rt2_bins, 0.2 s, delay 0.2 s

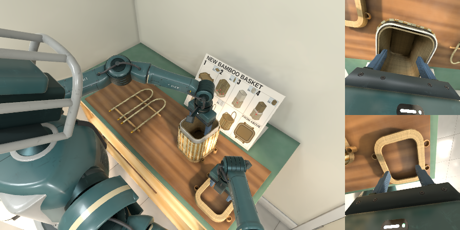R 400 -324 94, -1 1 -100, 0 -100 -1, 68. L 523 -99 171, 1 1 -100, 9 100 1, 79. Base. Camera 75 -399 901, 43 45 -78, 72 -70 0

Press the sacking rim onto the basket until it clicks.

0 128 129 120 128 128 128 98 128 128 135 128 128 128 83 128 128 128
